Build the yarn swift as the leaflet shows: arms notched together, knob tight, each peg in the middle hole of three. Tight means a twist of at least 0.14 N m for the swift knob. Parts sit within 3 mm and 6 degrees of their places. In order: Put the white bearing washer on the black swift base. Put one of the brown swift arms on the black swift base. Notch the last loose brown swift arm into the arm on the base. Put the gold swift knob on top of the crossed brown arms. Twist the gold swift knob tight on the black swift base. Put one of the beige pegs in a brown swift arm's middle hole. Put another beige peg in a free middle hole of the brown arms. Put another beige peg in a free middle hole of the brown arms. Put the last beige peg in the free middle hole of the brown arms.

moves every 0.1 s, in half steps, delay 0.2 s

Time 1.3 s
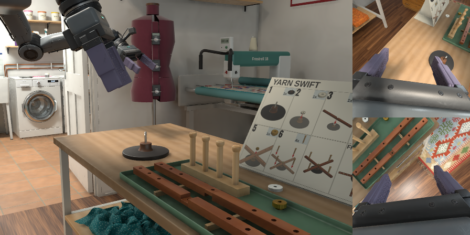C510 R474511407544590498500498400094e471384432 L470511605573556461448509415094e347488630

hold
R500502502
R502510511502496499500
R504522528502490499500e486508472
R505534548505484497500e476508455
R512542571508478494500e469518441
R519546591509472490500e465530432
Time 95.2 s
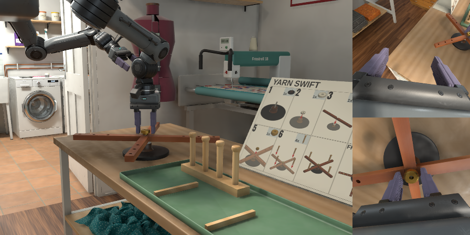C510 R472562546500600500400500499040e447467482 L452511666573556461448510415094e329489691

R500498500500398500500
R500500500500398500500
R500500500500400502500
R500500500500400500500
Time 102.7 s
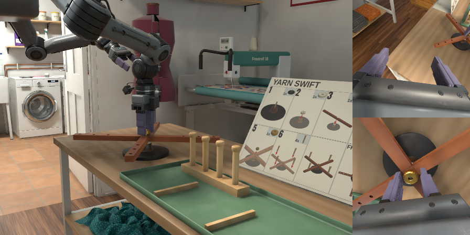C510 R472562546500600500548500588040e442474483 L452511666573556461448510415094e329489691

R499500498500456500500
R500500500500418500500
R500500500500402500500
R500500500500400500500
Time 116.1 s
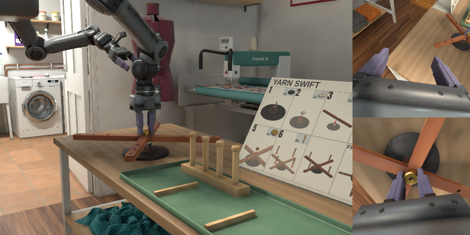C510 R472563546500600500593500536028e454458484 L452511666573556461448509415094e329489691

R502500500500596500500
R502498500500598500500
R502498500500598500500
R502498500500598500500
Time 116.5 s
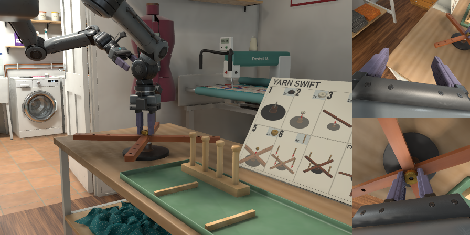C510 R472563546500600500593500464028e452460483 L452511666573556461448509415094e329489691

R502498500500598500500
R502498500500596500500
R502498500500592500500
R502498500500586500500
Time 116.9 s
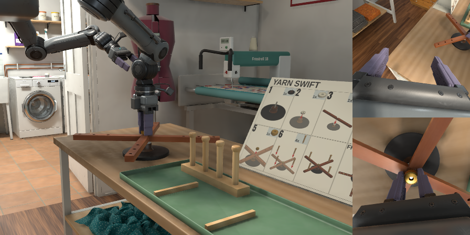C510 R472563546500600500544500410028e451462483 L452511666573556461448509415094e329489691

R500498500500580500500e500502502
R498500501500574500500
R500500502500566500500
R500500502500560500500
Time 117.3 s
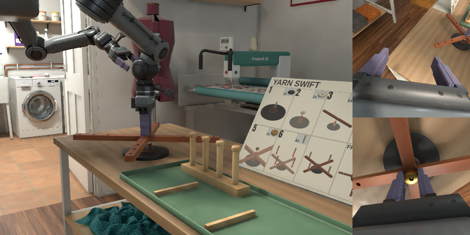C510 R472563546500600500481500402030e450463483 L452511666573556461448509415094e329489691

R501500502500544500500
R501500502500522500500
R500500502
hold
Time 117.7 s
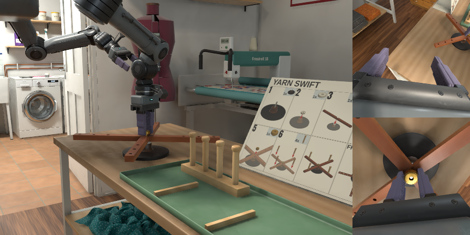C510 R472563546500600500443500418029e449464483 L452511666573556461448509415094e329489691

hold
R500500502500502500515
R500500502500502500511
hold
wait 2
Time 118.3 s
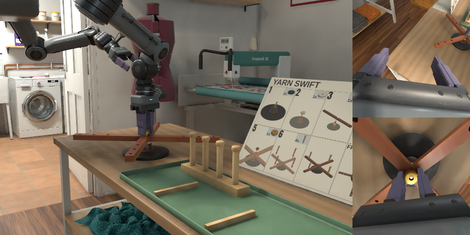C510 R472563546500600500441500419029e449464483 L452511666573556461448509415094e329489691

hold
R500490498
R500474500
R506460491499496496500
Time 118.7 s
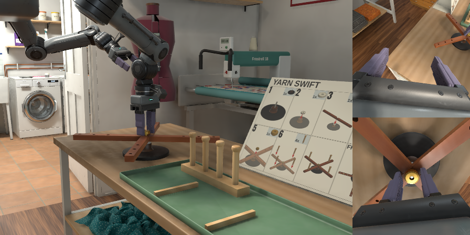C510 R472563546500600500440500420040e449464483 L452511666573556461448509415094e329489691

R514454475493492486500
R524456452489488477500
R532466434488484472500
R538480421486484472500
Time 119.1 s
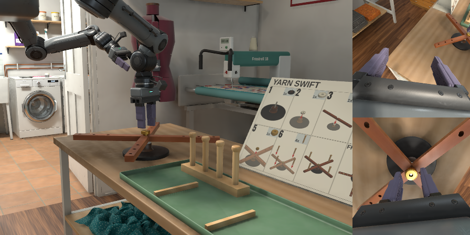C510 R474555543505600498443501418040e450459480 L452511666573556461448509415094e329489691

R541490415486484472500
R542496418487482470500
R544502418487482470500
R544508420489484471500
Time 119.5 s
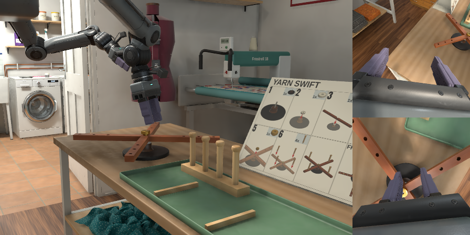C510 R482550527527596490453504412040e446448470 L452511666573556461448509415094e329489691

R548512421489484469500
R549518425487482468500
R552524430487482470500
R555536443488484472500
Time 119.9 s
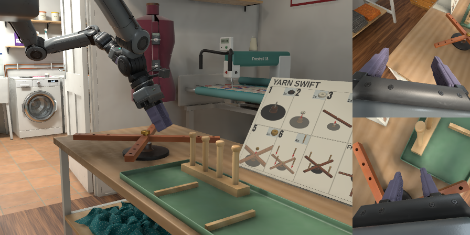C510 R492551509549586486466504406040e441438463 L452511666573556461448509415094e329489691

R559550461491488477500
R553554478495492485500
R544550488
R530538495
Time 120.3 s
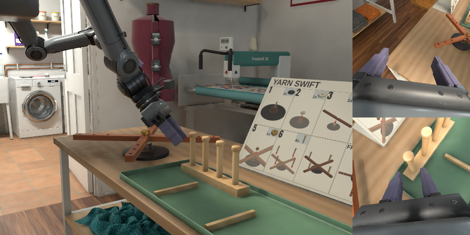C510 R504559497566573484477500403040e440443463 L452511666573556461448509415094e329489691

hold
R501504502
hold
hold
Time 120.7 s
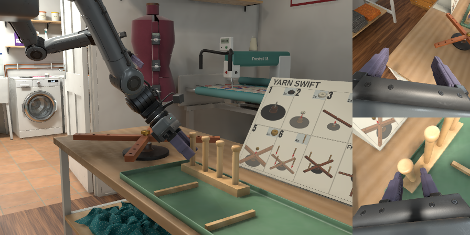C510 R510567495569571485479500402040e440452466 L452511666573556461448510415094e329489691

R500500500500500500460
hold
hold
hold
hold
